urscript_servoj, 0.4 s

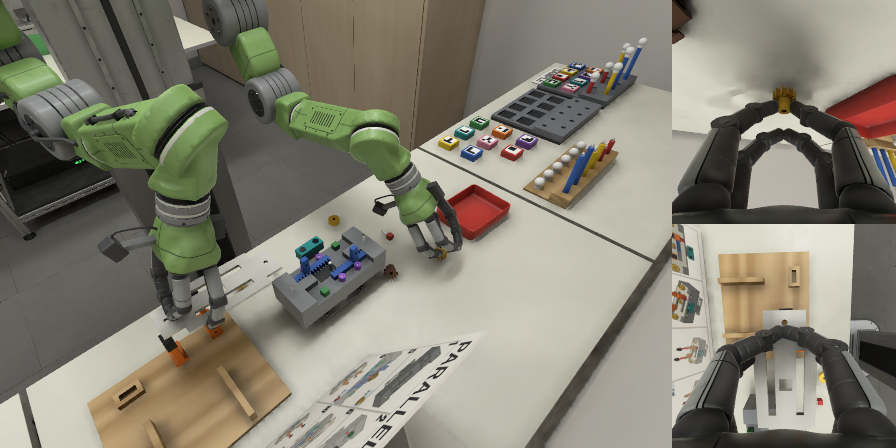R joints -14 -19 79 50 100 148 -53, 476 -181 146, 0 -33 -94, -100 0 0, 0, tips 18 -6 144, 18 4 145, -18 46 147, -18 -44 146. L joints 0 -2 24 80 141 82 94, 610 258 43, 54 25 -81, -43 90 0, 10, tips 18 12 146, 18 -13 146, -18 -6 145, -18 6 146. Torso joints 745. Base. Camera 857 -203 582, -56 45 -69, 66 75 -6
servoj([-0.2459, -0.3382, 1.3753, 0.8664, 1.7411, 2.5801, -0.9285]) # right
rq_move(255) # right
set_thumb([0.018, -0.006, 0.144]) # right
set_index([0.018, 0.004, 0.145]) # right
set_middle([-0.018, 0.046, 0.147]) # right
set_ring([-0.018, -0.044, 0.146]) # right
servoj([-0.0082, -0.0384, 0.4123, 1.4001, 2.4566, 1.4224, 1.6427]) # left
rq_move(236) # left
set_thumb([0.018, 0.012, 0.146]) # left
set_index([0.018, -0.013, 0.146]) # left
set_middle([-0.018, -0.006, 0.145]) # left
set_ring([-0.018, 0.006, 0.146]) # left
set_torso([0.745])
set_base([0.000, 0.000, 0.0000])

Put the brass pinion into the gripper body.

servoj([-0.2457, -0.3411, 1.3772, 0.8688, 1.7414, 2.5805, -0.9289]) # right
set_thumb([0.018, 0.012, 0.134]) # right
set_index([0.018, -0.023, 0.127]) # right
set_middle([-0.018, 0.009, 0.140]) # right
set_ring([-0.018, -0.008, 0.139]) # right
servoj([-0.0088, -0.0365, 0.4016, 1.3920, 2.4620, 1.4039, 1.6548]) # left
rq_move(255) # left
set_thumb([0.018, 0.003, 0.143]) # left
set_index([0.018, 0.001, 0.141]) # left
set_middle([-0.018, 0.004, 0.141]) # left
set_ring([-0.018, -0.005, 0.140]) # left
set_base([0.000, 0.000, -0.0003])
